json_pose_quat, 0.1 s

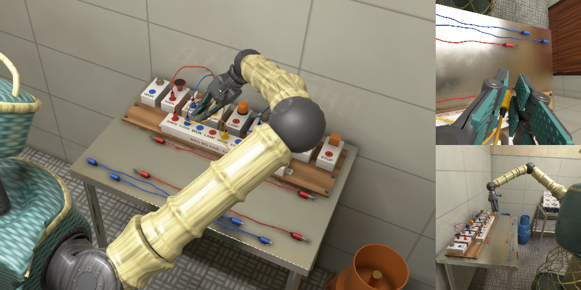R 725 -97 1092, -32 49 -82, 28 87 41, 13. Base. Camera -319 -665 2198, 62 30 -72, 47 -88 4
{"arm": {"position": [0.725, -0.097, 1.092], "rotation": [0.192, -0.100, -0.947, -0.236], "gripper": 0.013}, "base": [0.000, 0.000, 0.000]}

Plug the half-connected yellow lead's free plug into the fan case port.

{"arm": {"position": [0.751, -0.149, 1.099], "rotation": [0.108, 0.000, -0.975, -0.194], "gripper": 0.000}}
